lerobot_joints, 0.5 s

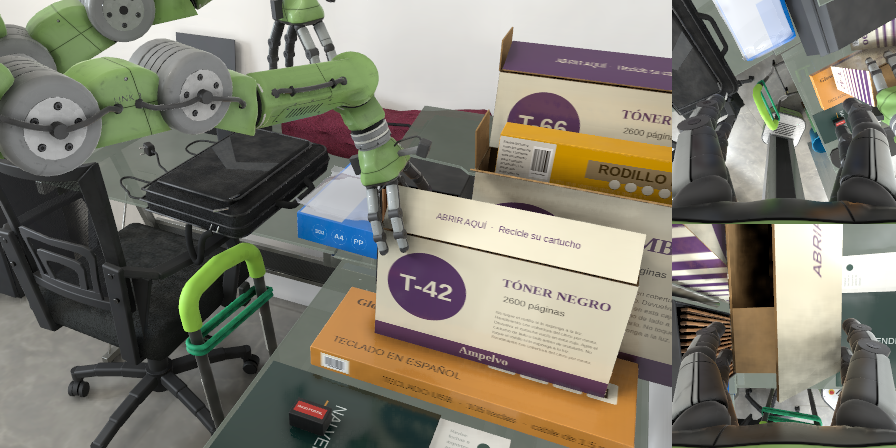R joints -25 57 17 10 133 86 -40, 721 -4 1007, 33 -25 -91, -71 -71 -6, 126, tips 18 -74 147, 18 74 147, -18 74 147, -18 -74 147. L joints 8 33 69 14 124 147 -139, 635 263 1192, 7 -4 -100, 29 -96 6, 126, tips 18 74 147, 18 -74 147, -18 -74 147, -18 74 147. Torso joints 828. Camera 274 -805 1562, 31 79 -52, 93 -37 0
{"right_j1.pos": -24.6, "right_j2.pos": 56.6, "right_j3.pos": 17.0, "right_j4.pos": 9.8, "right_j5.pos": 132.6, "right_j6.pos": 86.3, "right_j7.pos": -40.0, "right_grip.pos": 100, "right_thumb_x.pos": 18.4, "right_thumb_y.pos": -73.9, "right_thumb_z.pos": 146.6, "right_index_x.pos": 18.4, "right_index_y.pos": 73.7, "right_index_z.pos": 146.7, "right_middle_x.pos": -18.4, "right_middle_y.pos": 73.7, "right_middle_z.pos": 146.7, "right_ring_x.pos": -18.4, "right_ring_y.pos": -73.7, "right_ring_z.pos": 146.7, "left_j1.pos": 8.0, "left_j2.pos": 32.9, "left_j3.pos": 69.4, "left_j4.pos": 13.7, "left_j5.pos": 124.0, "left_j6.pos": 146.8, "left_j7.pos": -139.2, "left_grip.pos": 100, "left_thumb_x.pos": 18.4, "left_thumb_y.pos": 74.0, "left_thumb_z.pos": 146.6, "left_index_x.pos": 18.4, "left_index_y.pos": -74.1, "left_index_z.pos": 146.5, "left_middle_x.pos": -18.4, "left_middle_y.pos": -74.1, "left_middle_z.pos": 146.5, "left_ring_x.pos": -18.4, "left_ring_y.pos": 74.1, "left_ring_z.pos": 146.5, "t1.pos": 828.3}

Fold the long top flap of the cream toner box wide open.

{"right_j1.pos": -24.6, "right_j2.pos": 56.4, "right_j3.pos": 15.7, "right_j4.pos": 10.7, "right_j5.pos": 133.2, "right_j6.pos": 84.6, "right_j7.pos": -39.3, "right_grip.pos": 100, "right_thumb_x.pos": 18.4, "right_thumb_y.pos": -73.8, "right_thumb_z.pos": 146.7, "right_index_x.pos": 18.4, "right_index_y.pos": 73.6, "right_index_z.pos": 146.7, "right_middle_x.pos": -18.4, "right_middle_y.pos": 73.6, "right_middle_z.pos": 146.7, "right_ring_x.pos": -18.4, "right_ring_y.pos": -73.6, "right_ring_z.pos": 146.7, "left_j1.pos": 8.0, "left_j2.pos": 33.0, "left_j3.pos": 69.3, "left_j4.pos": 13.6, "left_j5.pos": 124.0, "left_j6.pos": 146.7, "left_j7.pos": -139.1, "left_grip.pos": 100, "left_thumb_x.pos": 18.4, "left_thumb_y.pos": 74.0, "left_thumb_z.pos": 146.6, "left_index_x.pos": 18.4, "left_index_y.pos": -74.1, "left_index_z.pos": 146.5, "left_middle_x.pos": -18.4, "left_middle_y.pos": -74.1, "left_middle_z.pos": 146.5, "left_ring_x.pos": -18.4, "left_ring_y.pos": 74.1, "left_ring_z.pos": 146.5, "t1.pos": 828.2}
